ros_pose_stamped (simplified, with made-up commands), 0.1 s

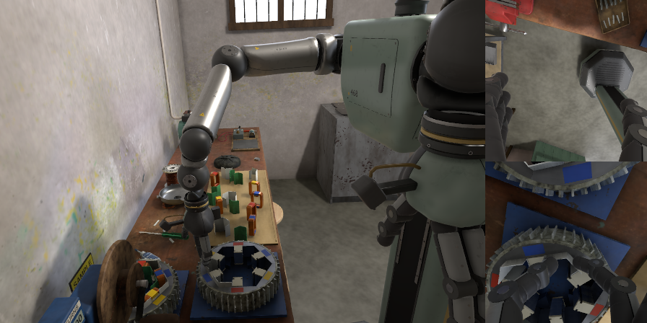R 546 -14 101, -1 3 -100, 26 -96 -3, 17, tips 0 -19 145, 23 103 129, 0 15 146, -23 103 129. L 304 450 400, 0 0 -100, 0 -100 0, 126, tips 0 76 145, 23 -74 147, 0 -74 147, -23 -74 147. Base. Camera 529 684 649, -13 -92 -38, -99 16 -4
right_pose: {position: {x: 0.5462, y: -0.0144, z: 0.1012}, orientation: {x: -0.991, y: -0.132, z: 0.003, w: 0.016}}
right_gripper: {position: 0.0165}
right_thumb: {thumb_x: 0.0000, thumb_y: -0.0188, thumb_z: 0.1449}
right_index: {index_x: 0.0230, index_y: 0.1026, index_z: 0.1288}
right_middle: {middle_x: 0.0000, middle_y: 0.0154, middle_z: 0.1462}
right_ring: {ring_x: -0.0230, ring_y: 0.1025, ring_z: 0.1288}
left_pose: {position: {x: 0.3036, y: 0.4504, z: 0.3997}, orientation: {x: 1.000, y: 0.000, z: -0.001, w: 0.001}}
left_gripper: {position: 0.1261}
left_thumb: {thumb_x: 0.0000, thumb_y: 0.0757, thumb_z: 0.1449}
left_index: {index_x: 0.0230, index_y: -0.0741, index_z: 0.1465}
left_middle: {middle_x: 0.0000, middle_y: -0.0741, middle_z: 0.1465}
left_ring: {ring_x: -0.0230, ring_y: -0.0741, ring_z: 0.1465}
base: {forward: 0.0000, left: 0.0000, turn_left: 0.000}

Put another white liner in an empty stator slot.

right_pose: {position: {x: 0.5447, y: -0.0187, z: 0.1178}, orientation: {x: -0.991, y: -0.131, z: 0.003, w: 0.015}}
right_gripper: {position: 0.0196}
right_thumb: {thumb_x: 0.0000, thumb_y: -0.0196, thumb_z: 0.1454}
right_index: {index_x: 0.0230, index_y: 0.1035, index_z: 0.1285}
right_middle: {middle_x: 0.0000, middle_y: 0.0164, middle_z: 0.1462}
right_ring: {ring_x: -0.0230, ring_y: 0.1034, ring_z: 0.1285}
left_pose: {position: {x: 0.3033, y: 0.4508, z: 0.3998}, orientation: {x: 1.000, y: 0.000, z: -0.001, w: 0.000}}
base: {forward: 0.0000, left: -0.0001, turn_left: 0.000}
